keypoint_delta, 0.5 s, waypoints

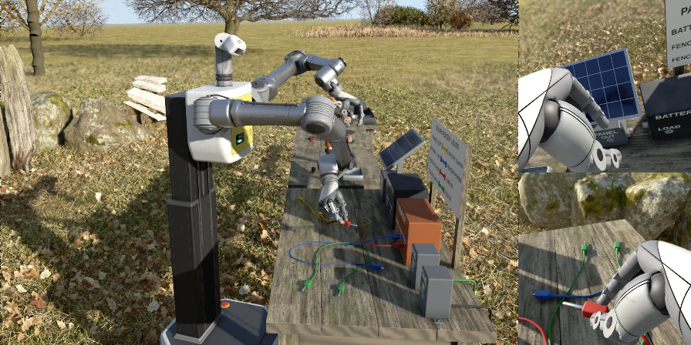R 286 695 1660, 45 82 -36, -63 0 -78, 2, tips 16 37 133, 17 63 135, 7 48 68, -11 47 60. L 394 439 2109, 5 97 -24, -98 0 -20, 17, tips 15 -27 134, 16 -74 135, 7 -47 80, -11 -44 71. Base. Camera 812, -1 29 96, 100 2 0

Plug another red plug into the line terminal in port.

R514501284513500532527500534t504534484i507466482m500500500r500499500 L500501500504499501495499499t500500500i500500499m500500500r500500500 B500500500
